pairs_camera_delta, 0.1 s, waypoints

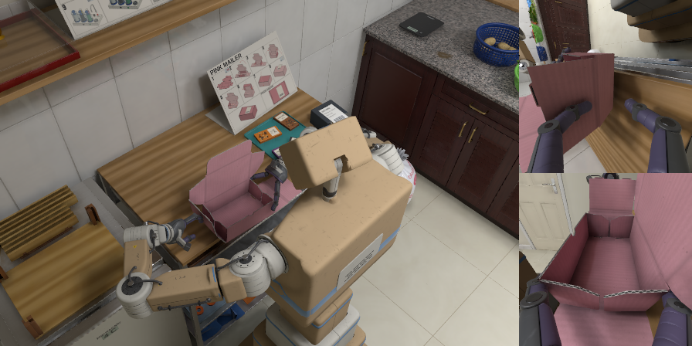R -11 85 1841, -66 74 -15, -70 -53 48, 126, tips 0 -86 139, 0 84 141. L -214 188 1679, 52 -1 85, -46 84 29, 48, tips 0 37 146, 0 -28 145. Base. Camera 1484, 0 -67 -75

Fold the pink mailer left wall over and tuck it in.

R: position x=-6 y=+3 z=-4 rotation rx=-0.1 ry=+0.0 rz=+0.3 thumb thumb_x=+0 thumb_y=+8 thumb_z=+4 index index_x=+0 index_y=-8 index_z=+4 | L: position x=+34 y=-20 z=+21 rotation rx=-1.5 ry=-0.7 rz=+1.3 grip=+15 thumb thumb_x=+0 thumb_y=+1 thumb_z=+0 index index_x=+0 index_y=-15 index_z=+3 | base forward=+0 left=+0 turn_left=+0.0
